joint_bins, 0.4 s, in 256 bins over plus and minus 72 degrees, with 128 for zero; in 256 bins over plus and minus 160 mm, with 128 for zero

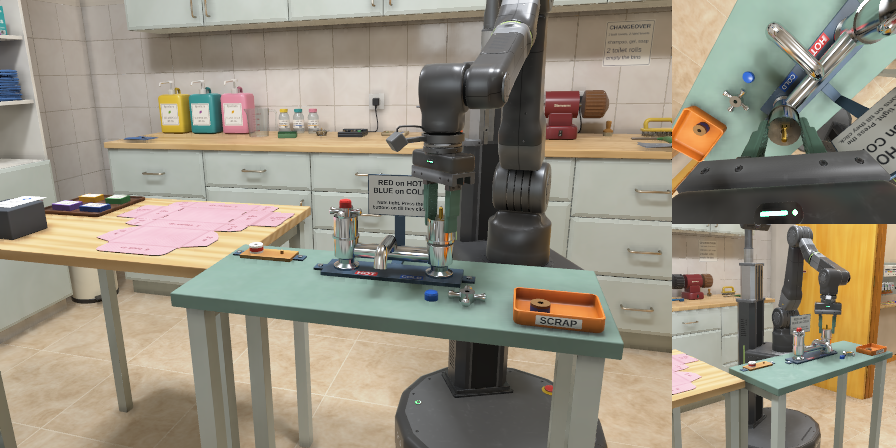R joints 34 21 90 0 68 35, 376 -293 924, 0 0 -100, -93 -36 0, 43. Torso joints 328. Camera 1239 -562 1175, -96 10 -27, 11 99 -3

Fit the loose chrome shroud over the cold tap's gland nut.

128 129 129 128 127 128 139 128
